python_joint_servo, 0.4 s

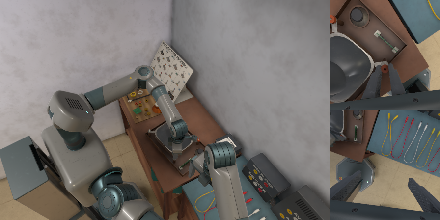R joints 124 76 -81 129 -55 115 -118, 348 -401 379, 0 0 -100, 0 -100 0, 128. L joints 96 0 -101 103 94 -78 63, 459 -127 107, -1 0 -100, -63 -77 0, 20. Torso joints 631. Base. Camera 54 -508 1144, 42 50 -76, 78 -63 2
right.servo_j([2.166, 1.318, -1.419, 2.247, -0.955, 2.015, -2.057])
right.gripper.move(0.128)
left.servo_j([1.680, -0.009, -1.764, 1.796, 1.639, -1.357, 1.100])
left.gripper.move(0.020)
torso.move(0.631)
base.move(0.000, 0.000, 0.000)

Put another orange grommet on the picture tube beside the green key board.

right.servo_j([2.166, 1.319, -1.419, 2.247, -0.956, 2.015, -2.058])
left.servo_j([1.672, -0.010, -1.771, 1.796, 1.626, -1.350, 1.102])
left.gripper.move(0.012)
